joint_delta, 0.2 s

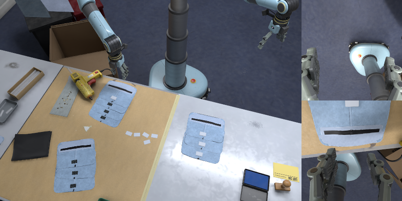R joints -31 51 101 47 -67 59, 217 -484 854, -1 0 -100, -76 -65 1, 55. L joints 25 0 85 0 -110 0, 501 241 979, 0 0 -100, 0 -100 0, 104. Torso joints 626. Camera 1112 -682 1931, -51 21 -83, 44 90 -5

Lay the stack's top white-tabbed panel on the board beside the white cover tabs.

R500501500501500500500 L501500501500498500500 T490
